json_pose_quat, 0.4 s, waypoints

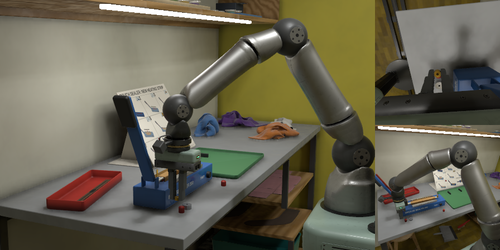R 432 333 56, 0 0 -100, 100 0 0, 14. Camera -116 1472 452, 41 -90 -17, -91 -42 1
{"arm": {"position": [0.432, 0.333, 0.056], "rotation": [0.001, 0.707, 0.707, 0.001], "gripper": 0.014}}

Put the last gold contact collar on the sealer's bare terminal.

{"arm": {"position": [0.452, 0.287, 0.126], "rotation": [0.001, 0.707, 0.707, 0.000], "gripper": 0.000}}
